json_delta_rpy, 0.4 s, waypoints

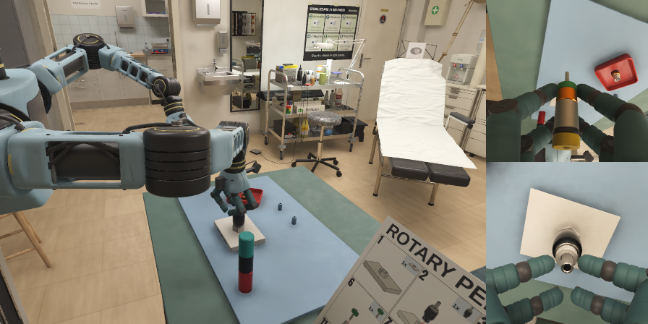R 510 -135 946, 0 0 -100, 26 -97 0, 19, tips 19 -18 108, 19 17 108, -19 11 108, -19 -11 108. L 470 98 1033, 13 -49 -86, 97 26 0, 16, tips 19 16 130, 19 -16 131, -19 -6 130, -19 6 130. Base. Camera 221 -753 1407, 41 81 -41, 89 -45 2

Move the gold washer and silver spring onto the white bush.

{"right": {"position": {"x": 0.3, "y": -0.2, "z": 5.5}, "grip": 0.19, "thumb": {"thumb_x": 0.0, "thumb_y": -0.4, "thumb_z": 0.9}, "index": {"index_x": 0.0, "index_y": 2.0, "index_z": 1.0}, "middle": {"middle_x": 0.0, "middle_y": 7.5, "middle_z": 0.9}, "ring": {"ring_x": 0.0, "ring_y": -7.6, "ring_z": 0.9}}, "left": {"position": {"x": -0.1, "y": -0.2, "z": 0.2}, "rotation": {"roll": 0.1, "pitch": 0.0, "yaw": 0.0}, "grip": 0.01, "thumb": {"thumb_x": 0.0, "thumb_y": -7.8, "thumb_z": -2.9}, "index": {"index_x": 0.0, "index_y": 12.5, "index_z": -4.4}, "middle": {"middle_x": 0.0, "middle_y": 10.0, "middle_z": -4.9}, "ring": {"ring_x": 0.0, "ring_y": -10.0, "ring_z": -4.9}}}
